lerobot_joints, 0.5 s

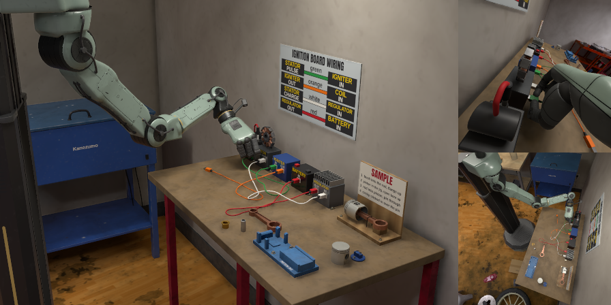R joints -41 37 65 -47 -106 113, 657 280 31, 31 -4 -95, 19 -98 10, 0, tips 22 42 129, 25 69 131, 8 54 76, -13 52 67. Torso joints 564. Base. Camera 216 -1505 734, 18 92 -35, 98 -19 0
{"j1.pos": -41.1, "j2.pos": 37.1, "j3.pos": 65.2, "j4.pos": -47.2, "j5.pos": -106.3, "j6.pos": 112.7, "grip.pos": 0, "thumb_x.pos": 22.2, "thumb_y.pos": 42.3, "thumb_z.pos": 128.8, "index_x.pos": 24.9, "index_y.pos": 69.3, "index_z.pos": 130.9, "middle_x.pos": 8.0, "middle_y.pos": 53.8, "middle_z.pos": 76.0, "ring_x.pos": -13.5, "ring_y.pos": 51.8, "ring_z.pos": 67.2, "t1.pos": 564.4, "forward.pos": 0.0, "left.pos": 0.0, "turn_left.pos": 0.0}

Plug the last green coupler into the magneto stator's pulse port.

{"j1.pos": -40.9, "j2.pos": 38.5, "j3.pos": 62.3, "j4.pos": -47.3, "j5.pos": -105.2, "j6.pos": 113.5, "grip.pos": 0, "thumb_x.pos": 26.2, "thumb_y.pos": 63.9, "thumb_z.pos": 116.4, "index_x.pos": 28.3, "index_y.pos": 49.6, "index_z.pos": 118.4, "middle_x.pos": 8.0, "middle_y.pos": 53.8, "middle_z.pos": 75.9, "ring_x.pos": -13.5, "ring_y.pos": 51.8, "ring_z.pos": 67.1, "t1.pos": 564.3, "forward.pos": 0.0, "left.pos": 0.0, "turn_left.pos": 0.0}
